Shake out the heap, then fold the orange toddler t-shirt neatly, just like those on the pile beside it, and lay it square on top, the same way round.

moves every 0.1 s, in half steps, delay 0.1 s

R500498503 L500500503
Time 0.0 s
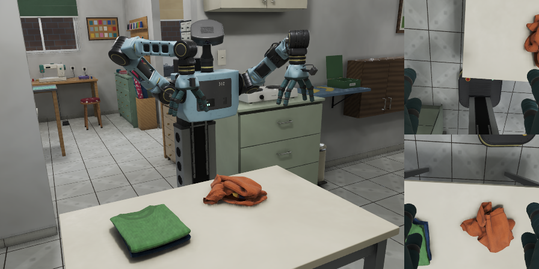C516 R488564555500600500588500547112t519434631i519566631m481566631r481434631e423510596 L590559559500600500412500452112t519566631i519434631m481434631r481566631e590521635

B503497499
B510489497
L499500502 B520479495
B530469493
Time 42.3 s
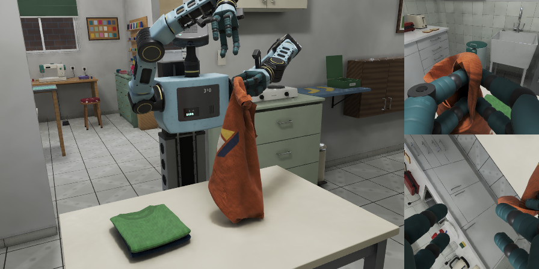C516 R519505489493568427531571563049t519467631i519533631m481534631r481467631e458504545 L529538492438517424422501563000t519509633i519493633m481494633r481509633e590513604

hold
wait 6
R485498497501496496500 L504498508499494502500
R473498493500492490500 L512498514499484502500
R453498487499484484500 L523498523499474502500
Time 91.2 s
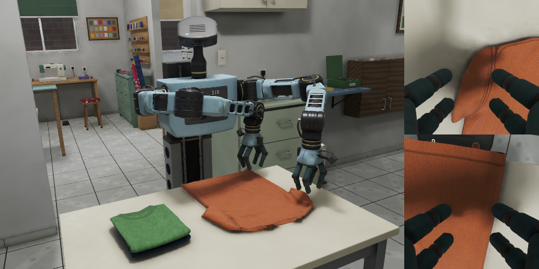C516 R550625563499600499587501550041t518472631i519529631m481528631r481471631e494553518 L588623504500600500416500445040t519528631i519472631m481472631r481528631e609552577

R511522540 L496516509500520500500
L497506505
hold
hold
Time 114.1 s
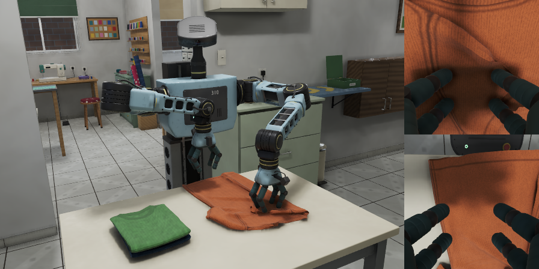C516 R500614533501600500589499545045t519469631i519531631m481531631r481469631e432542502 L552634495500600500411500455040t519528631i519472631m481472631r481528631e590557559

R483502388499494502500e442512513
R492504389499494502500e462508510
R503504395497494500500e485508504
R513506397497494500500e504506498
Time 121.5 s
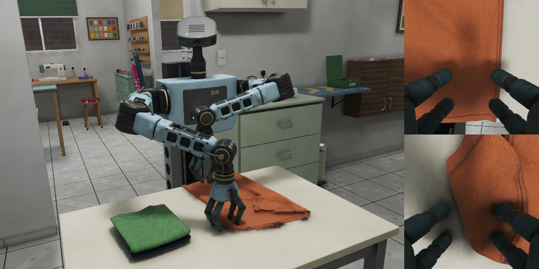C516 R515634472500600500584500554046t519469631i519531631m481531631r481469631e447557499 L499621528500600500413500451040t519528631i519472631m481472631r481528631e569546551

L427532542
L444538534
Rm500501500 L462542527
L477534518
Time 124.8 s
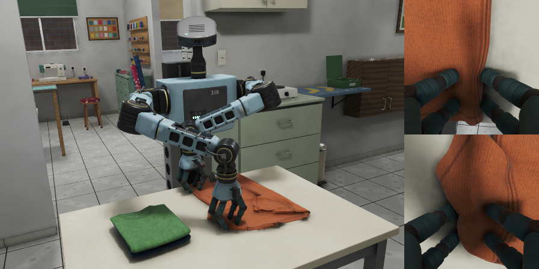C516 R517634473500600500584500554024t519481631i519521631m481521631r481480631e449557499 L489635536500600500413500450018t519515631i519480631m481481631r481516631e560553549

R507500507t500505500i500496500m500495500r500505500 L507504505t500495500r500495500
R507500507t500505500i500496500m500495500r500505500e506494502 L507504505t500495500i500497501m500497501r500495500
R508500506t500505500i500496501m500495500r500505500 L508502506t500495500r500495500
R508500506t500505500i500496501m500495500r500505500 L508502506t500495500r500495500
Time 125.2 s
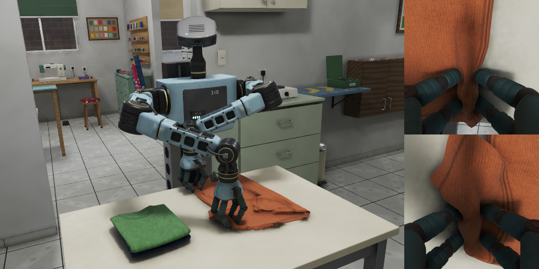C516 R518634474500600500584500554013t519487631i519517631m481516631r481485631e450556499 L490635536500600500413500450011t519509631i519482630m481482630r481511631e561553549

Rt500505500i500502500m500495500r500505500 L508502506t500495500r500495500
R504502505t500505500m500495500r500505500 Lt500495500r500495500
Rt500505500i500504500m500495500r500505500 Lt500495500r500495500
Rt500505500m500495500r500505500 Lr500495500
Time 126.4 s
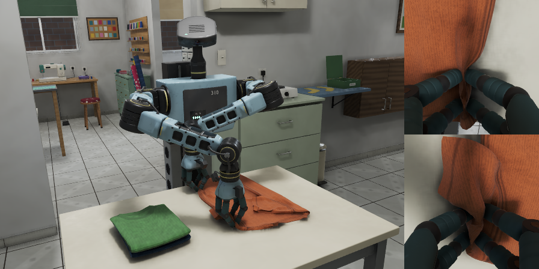C516 R520634475500600500584500554000t519500631i519516630m481510632r481493632e451556499 L491635537500600500413500450001t518500630i519483630m481485630r481500630e561552549

R513470509497500505500 L507480507497500505500
R516464511497500505500 L509476508495500507500
R520464514495500507500 L513474509495500507500
R522464513494500508500 L513476509494500508500
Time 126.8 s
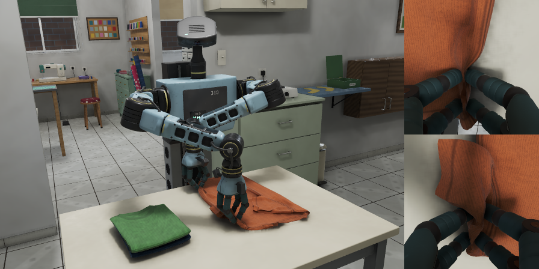C516 R521630476498600498584503554000t519500631i519516630m481510632r481493632e453554499 L492632538498600498413497450001t518500630i519483630m481485630r481500630e565550550

R524464514494502513500 L513478509493500510500
R527464517492502514500 L515480510494500513500
R531466519492502514500 L516482511492500514500
R532474520491502516500 L518484513491500516500
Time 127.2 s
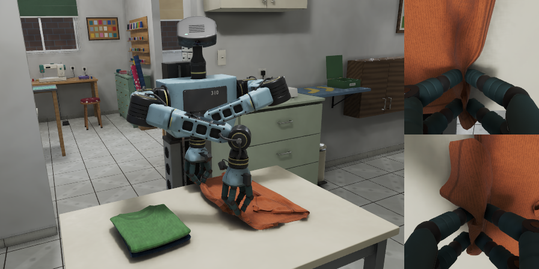C516 R525624477491599495584510553000t519499631i519515630m481510632r481493632e459551500 L494628539492600495414490450001t518500630i519483630m481485630r481500630e571548551

R532480520490502515500 L517488514491500516500
R534488521489504516500e565492519 L520492514491500516500
R536492522487504518500e569492524 L521494515490500518500
R539496525487502518500 L523496516489500519500
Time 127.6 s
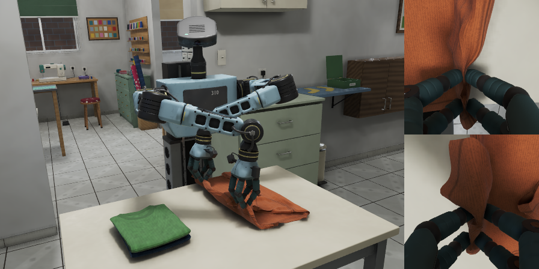C516 R530621480483598490584520551000t519499631i519515630m481509632r481493632e468549503 L497626540483598490415481451001t518500630i519483630m481485630r481501630e578547554

R541498526487502518500 L525498517488500521500
R539502525487502518500 L525500517488500521500e555500529
R536506522486502520500 L523504516489500519500
R534514521486504520500 L521508515489500519500
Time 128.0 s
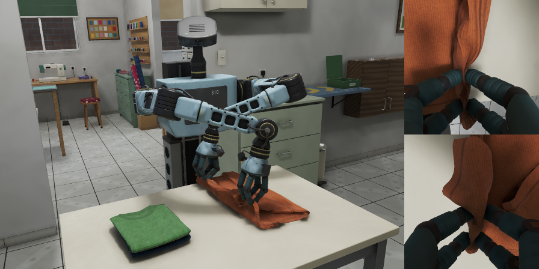C516 R536621484473595484582532549000t519499631i519515630m481509632r481493632e480550508 L500626542473595484418468453001t518500630i519484630m481485630r481501630e587547558

R531520519486504520500 L520512514489500519500
R531526519487502518500 L518516513489500519500m500536477
R527530517489500516500 L516518511490500518500
R522528513490500515500 L512518511491500516500
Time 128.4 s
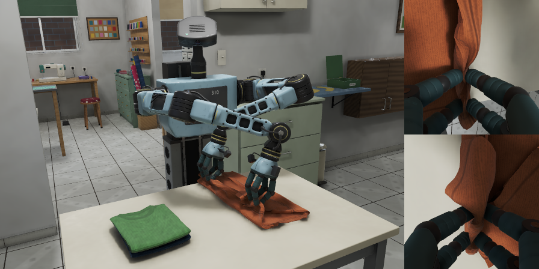C516 R541624486462590478578544545000t519499631i519515630m481509632r481493632e491555515 L503628544463590478422457455001t518500630i519484630m481485630r481501630e595551562

R516524511492500511500 L509516508494500513500
R509516508
R504508505 L501506506
hold
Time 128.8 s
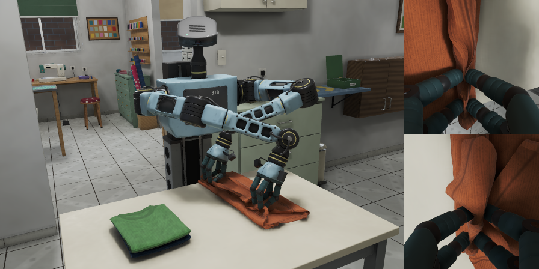C516 R544628488457587475575550543000t519499631i519515630m481509632r481493632e496560520 L505630545457587475425450456001t518500630i519484630m481485630r481501630e599554565

hold
L497500500
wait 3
R494498501 L497500498
hold
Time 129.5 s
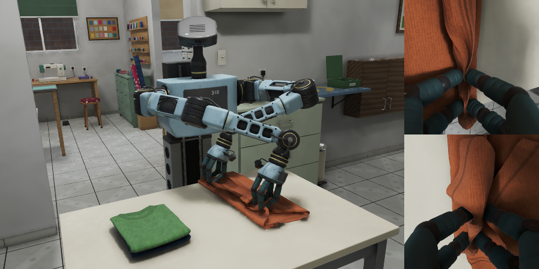C516 R544628488457587475575550543000t519499631i519515630m481509632r481493632e496560520 L505630545457587475425450456001t518500630i519484630m481485630r481501630e599554565

R494498501
L497500500
hold
hold
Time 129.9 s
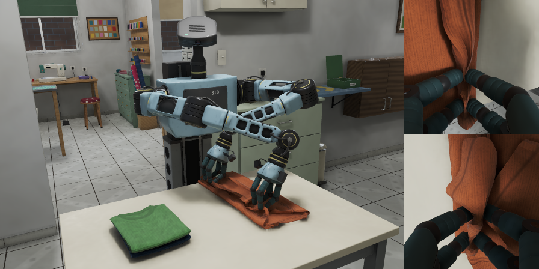C516 R544628488457587475575550543000t519499631i519515630m481509632r481493632e496560520 L505631545457587475425450456001t518500630i519484630m481485630r481501630e599555565

R496496502503500495500t500524483i500463477m500461471r500540469 L499500502502500494500t500477483i500536478m500535478r500467472
R496492502507500490500t500510491i500476487m500475484r500525482 L499502504505500489500t500490492i500524489m500523489r500482486
R499492502510500482500t500487499i500498498m500502497r500497496 L502500504510500482500t500514500i500502499m500501499r500510499
R499492502513500478500t500478500i500512501m500518499r500481498 L502500504513500478500t500522501i500489502m500488502r500526501e461466475
R500494503515500474500t500473501i500517502m500521500r500478499 L505496503514500473500t500527501i500484502m500484502r500528501
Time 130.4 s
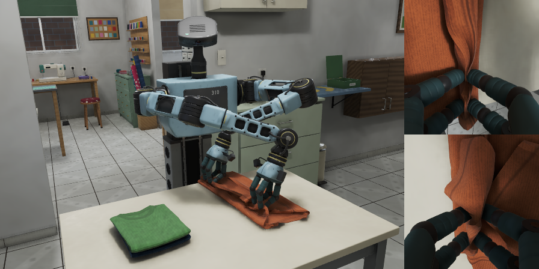C516 R544628488462590478578544544004t519493630i519513629m481510630r481491631e492557516 L505631545462590478422456455004t519507630i519486629m481486629r481505629e595552563

R502494504517500473500m500519501r500480501e457478468 L504496505515500471500t500519500i500486502r500523501
R501496506517500473500t500492500i500507501m500508500r500491500 L504496505515500471500t500508500m500493500r500510500
R501496506515500471500m500502500r500498500 L505498506515500474500t500501500i500498500m500498500r500502500
R504498505515500474500 L507500507515500474500
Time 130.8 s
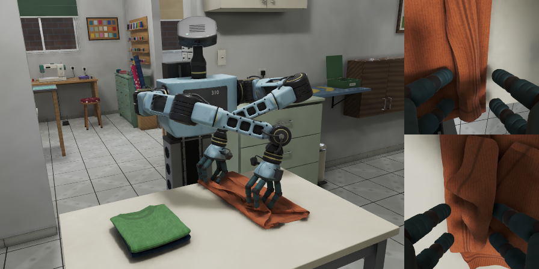C516 R545627488475596485583529548042t519471631i519528631m481529631r481471631e485554511 L506631546476596485417472452041t519529631i519472631m481472631r481529631e588547559

R505500506514500476500 L507500507514500476500
R510500507512500479500 L510500507512500479500
R513498509511500481500 L513498509511500481500
R518498513509500484500 L518500513509500484500
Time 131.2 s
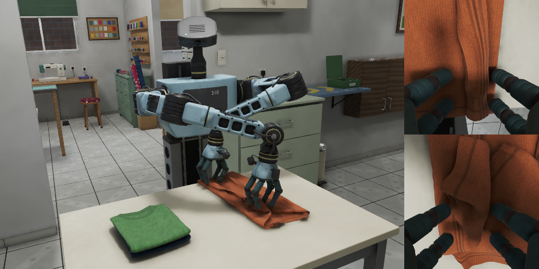C516 R546627489488599493586514549041t519471631i519528631m481528631r481471631e479554507 L508631547488599493414486450040t519528631i519472631m481472631r481528631e584545556

R525498517508500486500 L521500515508500486500
R531500522505500489500 L526502518505500489500
R536502522506500492500 L530502521506500492500
R541502526506500492500 L534500521504500491500
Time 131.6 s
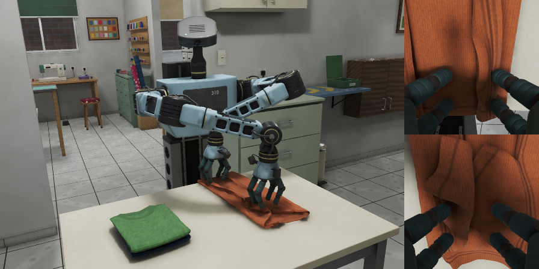C516 R550627491495600497587506550041t519471631i519528631m481528631r481471631e480556508 L512631549496600497414495450040t519528631i519472631m481472631r481528631e584544557

R542500527506500492500 L537496521504500491500
R542498527i500498500m500499500r500501500 L540492523
R542494527t500505499i500492498m500493499r500508499 L543484525e538478526
R539484525t500509498i500486496m500487497r500514497 L551472528e547472538
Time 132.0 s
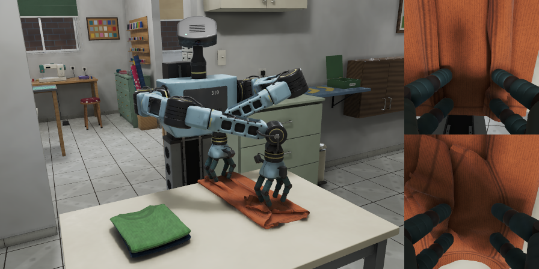C516 R557628495499600499587501550040t519471631i519528631m481528631r481472631e485558510 L518630552500600499413499450040t519528631i519472631m481472631r481528631e587542559

R536472522t500500501i500502500m500501500r500499500 L557460530
R526454518m500505501r500495501 L564446530
R517440514t500495501 L565436529
R507432507i500504501 L561434525
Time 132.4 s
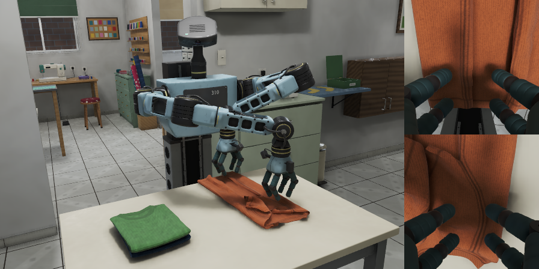C516 R563623498499600500587501550036t519473631i519526630m481526630r481475630e489556513 L527624556500600499414499450040t519528631i519472631m481472631r481528631e597537568

R499434504t500499500 L548438519
R496454502 L530458513
L513476506
hold
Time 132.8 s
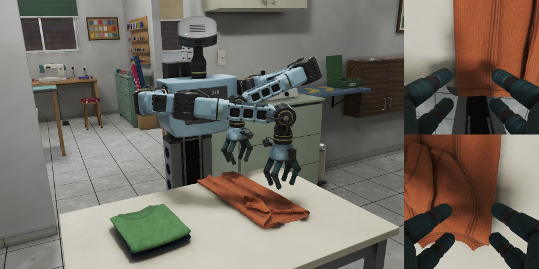C516 R564614499500600499587501550040t519472631i519528631m481528631r481473631e488552513 L535615559500600499413499450040t519528631i519472631m481472631r481528631e604534577

hold
hold
hold
R483494496502500494500e477490484
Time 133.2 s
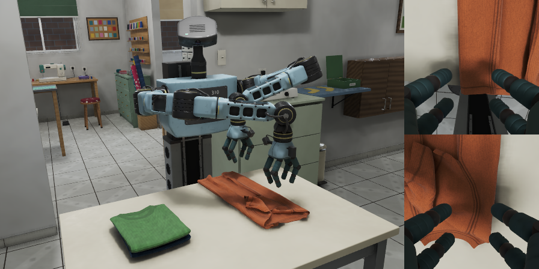C516 R563613499499600500587501550040t519472631i519528631m481528631r481473631e489552513 L535614559500600499414500450040t519528631i519472631m481472631r481528631e604534577

R469492488506500487500
R446488477511500481500
R430488471515500474500
R421490467518500471500
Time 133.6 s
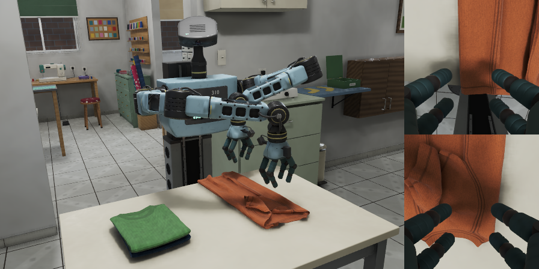C516 R558612496508600504586491550040t519472631i519528631m481528631r481473631e478550507 L535614559500600499414500450040t519528631i519472631m481472631r481528631e604534577

R417494464519500469500
R419502463520500468500e371522464
R419510463521500466500
R423524463521500463500
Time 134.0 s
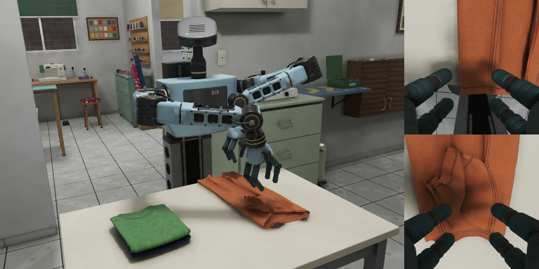C516 R545612491526596514583471548040t519472631i519528631m481528631r481473631e457554500 L535615559500600499414500450040t519528631i519472631m481472631r481528631e604534577

R429538465520500465500
R448552476518500471500
R468562487512500479500
R487562498
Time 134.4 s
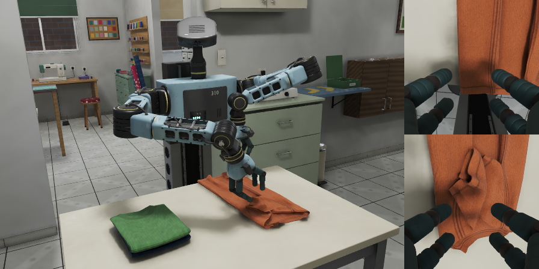C516 R536619486542588523576452544040t519472631i519528631m481528631r481473631e442562499 L535614559500600499414500450040t519528631i519472631m481472631r481528631e604534577

R496556502
R500536503
R500520503500500500500
hold
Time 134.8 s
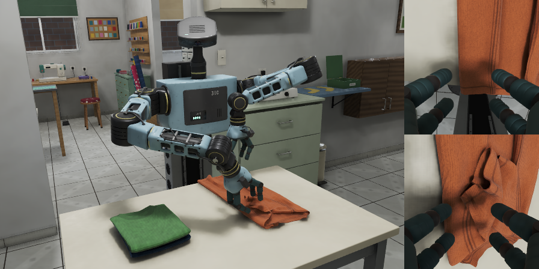C516 R536626486544587524575450543040t519472631i519528631m481528631r481473631e441566500 L535614559500600499414500450040t519528631i519472631m481472631r481528631e604534577

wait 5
R500498503
hold
hold
R505502506
R510508507
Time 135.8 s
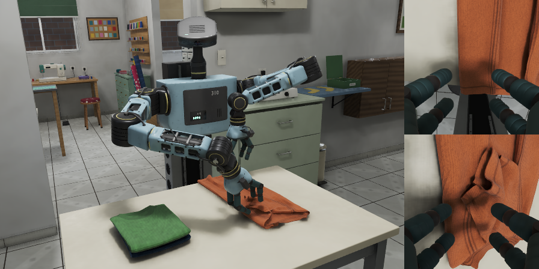C516 R536626486543587524575450543040t519472631i519528631m481528631r481473631e442566500 L535614559500600499413500450040t519528631i519472631m481472631r481528631e604534577

R518512513
R526512515e524500500
R532508520
R535502520
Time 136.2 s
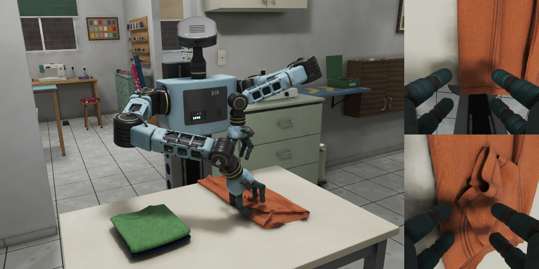C516 R539628488543587524575450543040t519472631i519528631m481528631r481473631e445567500 L535614559500600499413500450040t519528631i519472631m481472631r481528631e604534577

R537498521
R535494520
R533486518
R532480517
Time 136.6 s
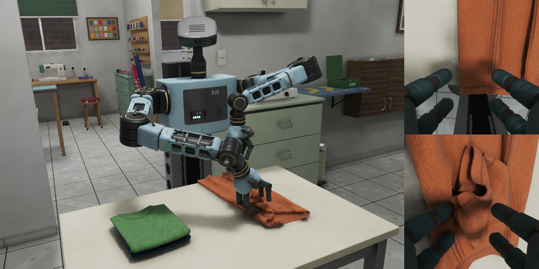C516 R545628491543587524575450543040t519472631i519528631m481528631r481473631e450567500 L535614559500600499413500450040t519528631i519472631m481472631r481528631e604533577

R532476517
R532474517
R533476518500500500500
R533480516499500502500
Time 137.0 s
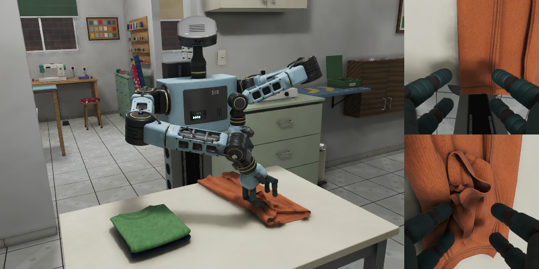C516 R550625493543587524575451543040t519472631i519528631m481528631r481473631e454565500 L535614559500600499413500450040t519528631i519472631m481472631r481528631e604533577

R535490517497500505500
R536496518494500508500
R538502519493500510500e552486509
R538506519493500510500e555486512
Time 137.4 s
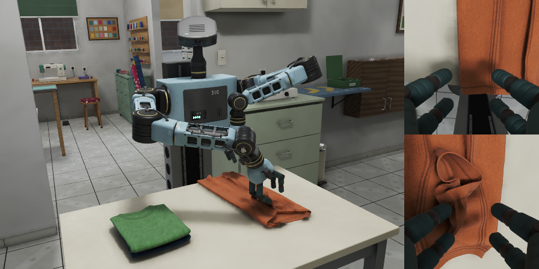C516 R556623495541589523577453544040t519472631i519528631m481528631r481473631e461564501 L535614559500600499413500450040t519528631i519472631m481472631r481528631e604534577

R537510516492500511500
R536512518492500514500
R536514518491500516500
R535514520490500515500
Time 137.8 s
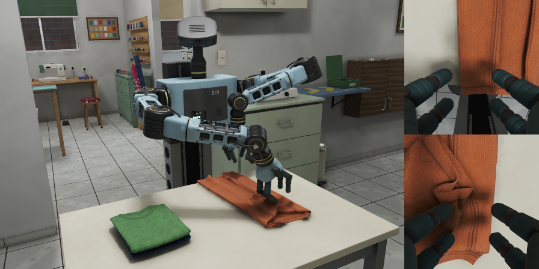C516 R562625498534592520580460546040t519472631i519528631m481528631r481473631e470562503 L535614559500600499413500450040t519528631i519472631m481472631r481528631e604534577

R538512519490500515500
R538508522491500513500
R537506521491500513500
R533502518492502511500
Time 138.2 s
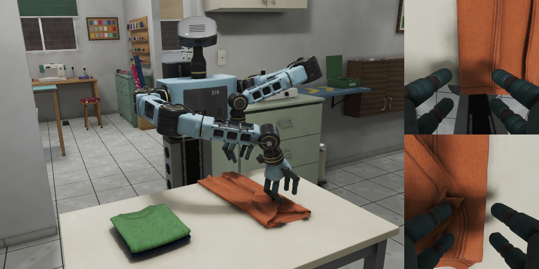C516 R568627501526595515582470548040t519472631i519528631m481528631r481473631e480562508 L535614559500600499413500450040t519528631i519472631m481472631r481528631e604533577

R529496515492502511500
R524486514493500510500
R520472514493500510500
R516462511493500510500
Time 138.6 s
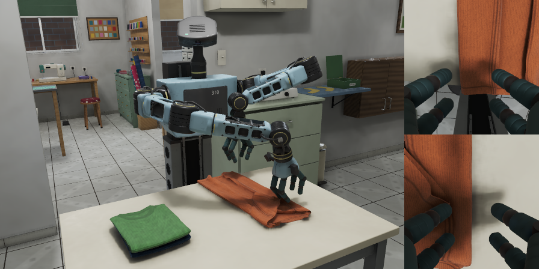C516 R573627503520597511584477548040t519472631i519528631m481528631r481473631e488561513 L535614559500600499413500450040t519528631i519472631m481472631r481528631e604534577

R511460508494500508500
R507464507495500507500
R502476504
hold
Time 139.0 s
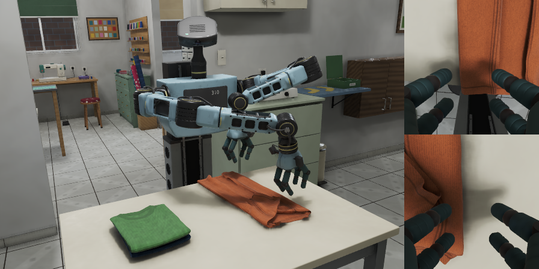C516 R575621504516598508585482549040t519472631i519528631m481528631r481473631e492558516 L535614559500600499413500450040t519528631i519472631m481472631r481528631e604534577

R497494500
hold
hold
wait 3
R494498501
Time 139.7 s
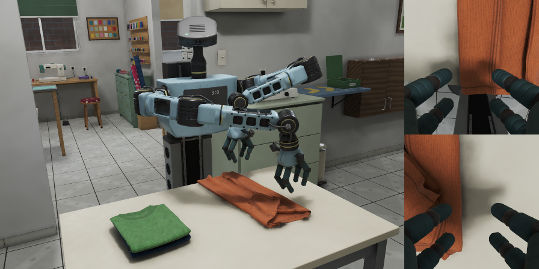C516 R575620504515599508586483549040t519472631i519528631m481528631r481473631e492558516 L535614559500600499413500450040t519528631i519472631m481472631r481528631e604534577

hold
hold
hold
hold
R486494492499494502500t500496500i500504500m500504500r500495500 L513496499500494500500t500504500i500496500m500496500r500504500
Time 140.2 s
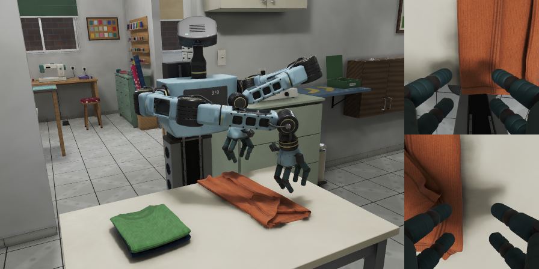C516 R575620504515598508585483549040t519472631i519528631m481528631r481473631e491558515 L535614559500600499413500450040t519528631i519472631m481472631r481528631e604534577

R472488481497486505500 L528492495500486500500
R454480465493474507500r500496500e478482482 L551486489500476500500t500503500
R440476456492466509500e470476477 L567484484500466500500
R432474450490460510500 L578482476500460500500
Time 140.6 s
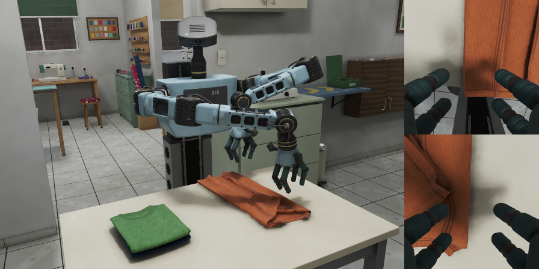C516 R570618500512599507581486556047t519468631i519531631m481531631r481468631e488556513 L540613558500600499418499443047t519532631i519468631m481468631r481532631e609534584

R432474448490458510500 L580482473500458500500
R435476450490458510500 L577484466501458498500
R439480451490458510500 L572486460501458498500
R446484455490458510500 L563490451501458498500e509500526
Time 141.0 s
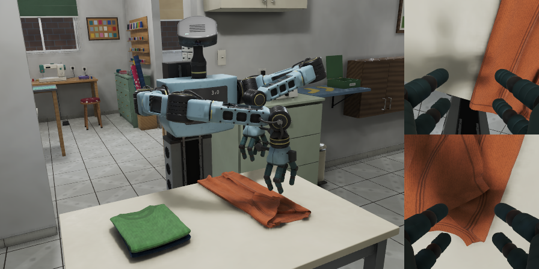C516 R560614492506600504567493574047t519468631i519532631m481531631r481468631e482552509 L553611554499600499433499426047t519532631i519468631m481468631r481532631e615536595

R451490459490458510500 L553492444500456497500e505498511
R457494460493458507500 L546494437500456497500e497496493
R460496463497458505500 L542498429498456499500
R463500462498458503500 L541500424498456499500
